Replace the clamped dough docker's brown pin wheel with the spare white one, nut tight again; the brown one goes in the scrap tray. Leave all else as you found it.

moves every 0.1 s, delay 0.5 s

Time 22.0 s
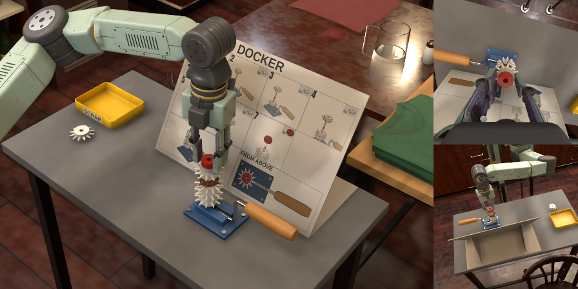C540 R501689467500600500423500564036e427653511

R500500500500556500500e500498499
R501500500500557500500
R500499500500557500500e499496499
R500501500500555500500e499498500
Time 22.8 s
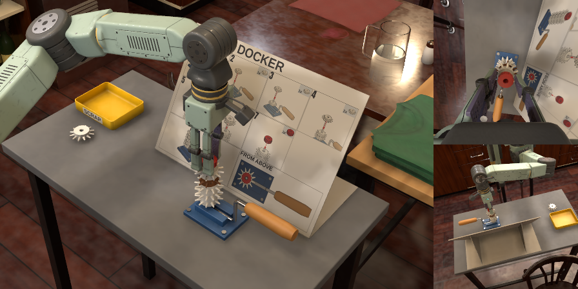C540 R501689467500600500567500574036e427653511

R500501499500555500500e499497499
R500500500500556500500
R500499500500555500500e499497499
R500500500500557500500e500497499
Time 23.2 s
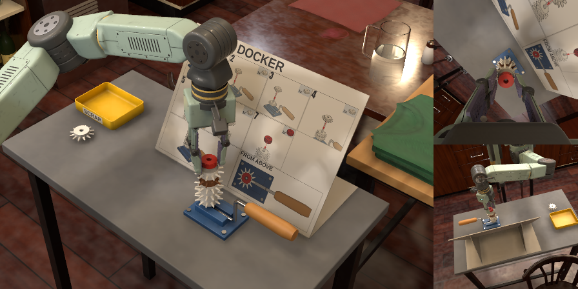C540 R501689467500600500599500514036e427653511

R500500500500555500500
R500500500500556500500e500502501
R500501500500552500500e499499500
R500500500500533500500
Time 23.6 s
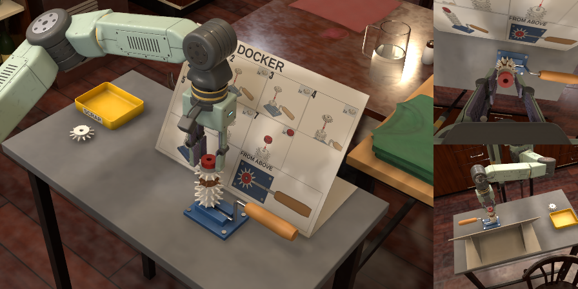C540 R501689466500600500572500430036e427653511

R500500500500513500500
hold
R500500500500500500490
hold
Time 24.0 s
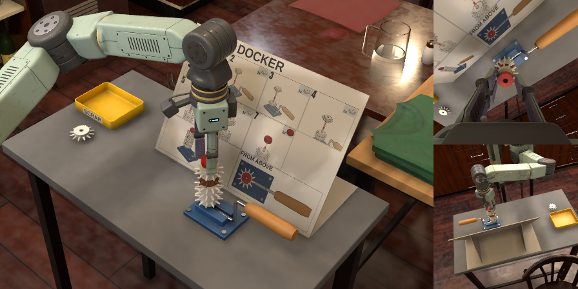C540 R501689467500600500501500400036e427653511

R500500500
hold
hold
hold
